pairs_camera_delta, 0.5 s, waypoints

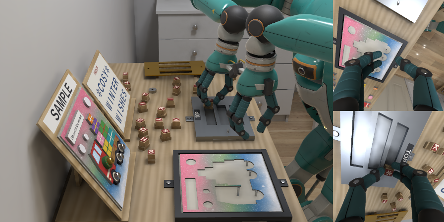R 128 -33 1111, -21 87 46, -91 0 -42, 15, tips 0 -17 146, 12 14 147, -12 16 147. L 189 38 858, 0 87 49, 92 -19 33, 29, tips 0 23 146, 12 -22 146, -12 -22 146. Base. Camera 1408, -1 -87 -49

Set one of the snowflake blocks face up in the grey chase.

R: position x=-3 y=+2 z=+3 rotation rx=+0.1 ry=+5.0 rz=-8.8 grip=-2 thumb thumb_x=+0 thumb_y=+1 thumb_z=+0 index index_x=+0 index_y=+0 index_z=+0 middle middle_x=+0 middle_y=-2 middle_z=-1 | L: grip=+1 thumb thumb_x=+0 thumb_y=+0 thumb_z=+0 index index_x=+0 index_y=+0 index_z=+0 middle middle_x=+0 middle_y=+0 middle_z=+0 | base forward=+0 left=+0 turn_left=+0.0
